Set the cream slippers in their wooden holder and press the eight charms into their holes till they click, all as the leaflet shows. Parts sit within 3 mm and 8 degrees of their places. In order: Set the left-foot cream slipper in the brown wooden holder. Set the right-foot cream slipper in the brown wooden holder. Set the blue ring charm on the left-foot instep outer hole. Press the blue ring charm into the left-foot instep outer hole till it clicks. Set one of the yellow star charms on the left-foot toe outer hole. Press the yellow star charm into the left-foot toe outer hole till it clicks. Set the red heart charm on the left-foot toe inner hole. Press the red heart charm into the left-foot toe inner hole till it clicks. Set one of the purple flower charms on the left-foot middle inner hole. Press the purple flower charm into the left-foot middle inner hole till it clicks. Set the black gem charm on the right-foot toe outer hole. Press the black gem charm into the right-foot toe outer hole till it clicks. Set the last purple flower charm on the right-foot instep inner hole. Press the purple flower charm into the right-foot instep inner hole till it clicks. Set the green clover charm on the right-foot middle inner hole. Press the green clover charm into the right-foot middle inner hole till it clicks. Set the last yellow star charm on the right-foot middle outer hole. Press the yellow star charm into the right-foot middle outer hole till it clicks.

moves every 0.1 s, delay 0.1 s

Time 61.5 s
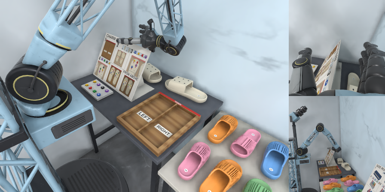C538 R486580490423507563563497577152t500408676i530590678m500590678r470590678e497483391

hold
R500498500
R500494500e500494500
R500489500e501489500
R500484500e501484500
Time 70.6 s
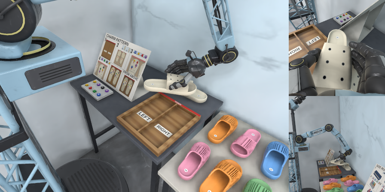C538 R536620434419559503496489599092t500439676i530544678m500555678r470554678e527485409

R472507473499472500500
R470507476499472500500
R469507478499472500500
R468508480499473499500
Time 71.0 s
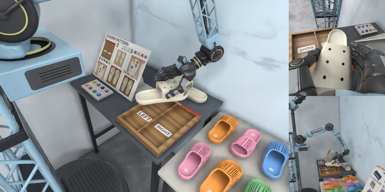C538 R524623422424559472458489590092t500439676i530544678m500555678r470554678e521481420

R469509483499474499500
R474510488500479500500
R481511492500485500500
R490508495500492500500
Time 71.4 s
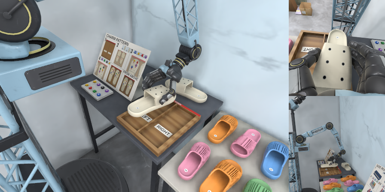C538 R512627415438559448431489571092t500439676i530544678m500555678r470554678e514479430

R497503499500497500500
R500500500
hold
R499501500
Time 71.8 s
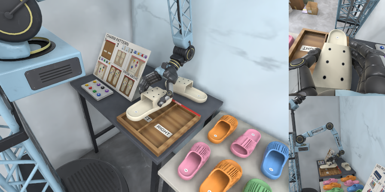C538 R511628414441559445427489568092t500439676i530544678m500555678r470554678e514480431

R499509500
R499518501
R500520501501499500500e503517507
R500517501
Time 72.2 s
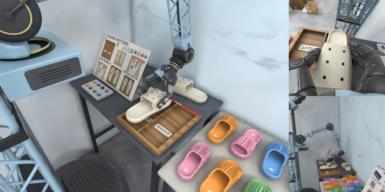C538 R510633414440559445427489568092t500439676i530544678m500555678r470554678e515485433

R500513500
R500511499
R500506500
hold
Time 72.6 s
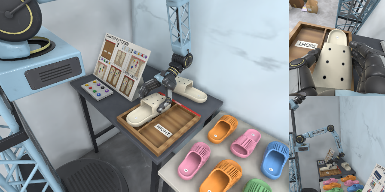C538 R510639414441559445427489567092t500439676i530544678m500555678r470554678e516489433

hold
hold
R502500500500501500500
R503500501500502500500
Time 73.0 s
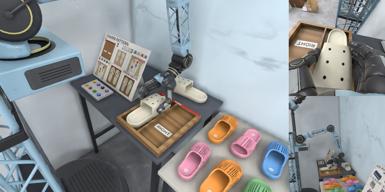C538 R510639414441559445427489567092t500439676i530544678m500555678r470554678e516489433

hold
hold
hold
Rt500507500m500495500r500494500
R500499499t500501500m500500501r500500501
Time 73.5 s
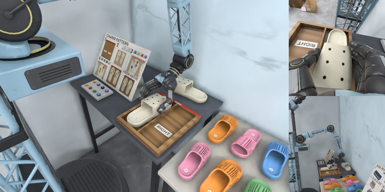C538 R511639414440559446428489568092t500439676i530544678m500555678r470554678e517489433

Rt500499500i500501500m500501500r500501500
R500498500
R500490500t500499500i500502500m500500499r500500499
R500480500t500499500i500502500m500501500r500501500
R501465500500504500500t500495500i500506500m500505500r500505500
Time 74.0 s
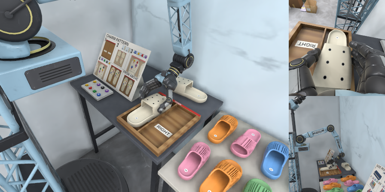C538 R511636414440559446428489568094t500438676i530545678m500556678r470556678e516485432

R504456502500510500500t500492500i500512500m500508500r500508500
R517460509500518499500t500490500i500518500m500510500r500510500
R529471517500525500500t500489500i500521500m500511500r500511500
R537486522500528500500t500488500i500518500m500512500r500511500
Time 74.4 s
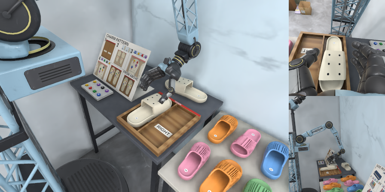C538 R515620418432561459442490581111t500430676i530560678m500565678r470565679e517474421

R538497522501529500500m500508500e520516475
R535502521501530500500t500496500
R534503521500530500500t500501500i500502500
R533503520500530499500t500503500
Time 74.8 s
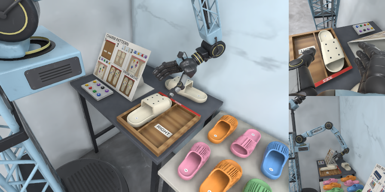C538 R531618428422561490480490598130t500421676i530574678m500574678r470574679e524480411

R532503520501530499500
R532502520501530499500
R533502521501530499500
R534503523500530499500e506503481
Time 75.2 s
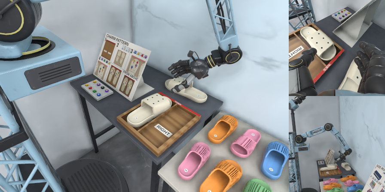C538 R545619437426562524523491597127t500424676i530574678m500574678r470574679e529484401

R535503524500529499500e505503485
R538504525500528499500e505505487
R539507525500526499500e505508490
R529513520500519499500
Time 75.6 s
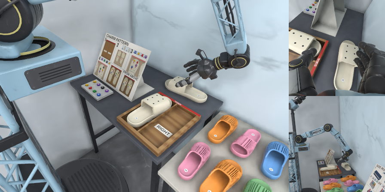C538 R561620448442564550560492580127t500424676i530574678m500574678r470574679e531486396

R518517513501512499500
R508512506501506499500
hold
R500501500500501499500
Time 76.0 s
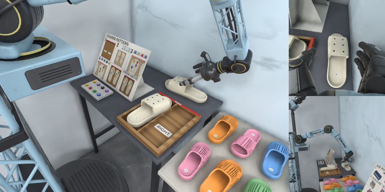C538 R568625453450564559571491570127t500424676i530574678m500574678r470574679e532490395

hold
R500502501t500501500i500499500m500499500
R497509506t500505500i500495500m500495500r500496500
R494517512t500508500i500492500m500492500r500493500
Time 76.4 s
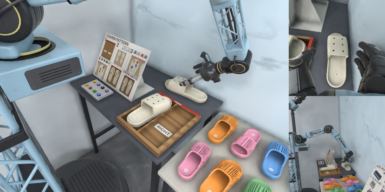C538 R568626454451564559571491570126t500424676i530574678m500574678r470574679e532491396

R492526516t500511500i500489500m500490500r500490500
R492530516500501499500i500489500m500489500r500489500
R493528511t500507500i500488500m500489500r500489500
R495521507t500505500i500489500m500488500r500489500
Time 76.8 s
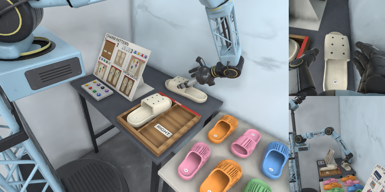C538 R565638460451564559571491570104t500434676i530562678m500562678r470562678e534500399

R497512503t500506500i500495500m500495500r500496500
Rt500507500i500496500m500502500r500503500
Rt500498500i500499500m500499500r500500499
Rt500502500i500496500m500494500r500496499
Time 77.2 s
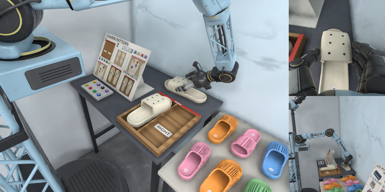C538 R564642461451564559571490569096t500438676i530554678m500558678r470558679e534502399

Rt500507501i500495500m500490500r500492500
Rt500511500i500494500r500493500
Rt500515500i500492500m500489500r500491500
Ri500493500m500488500r500491500
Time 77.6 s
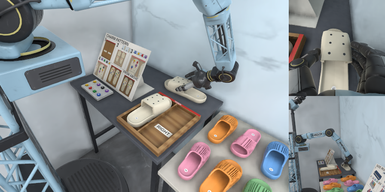C538 R564642461451564559571490569093t500439676i530548678m500556678r470554678e534502399

Rr500490500
hold
R500499500
R499491498500501500500
R498482495500504500500e497479496
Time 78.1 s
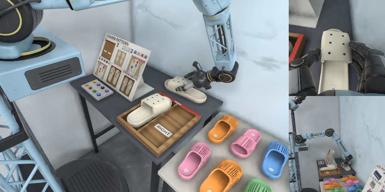C538 R563642461452564559571490569093t500439676i530543678m500555678r470554678e534501399

R496474484500511500500e495463485
R493472474500518500500
R491475465500522501500
R489481462500524501500
